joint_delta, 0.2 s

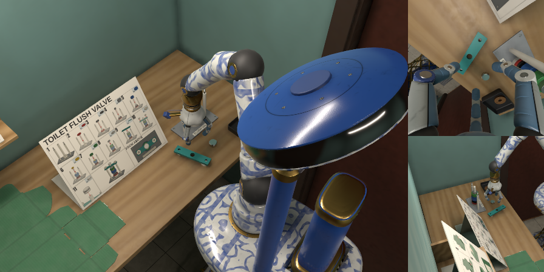R joints 45 31 24 115 -20 38 69, 433 -176 126, 0 0 -100, 23 -97 0, 67, tips 0 -42 147, 36 21 147, -36 21 147. Torso joints 581. Base. Camera -244 680 1472, 37 -50 -78, -80 -59 0

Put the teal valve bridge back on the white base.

R455545454529473422554500t500500500i500500500m500500500
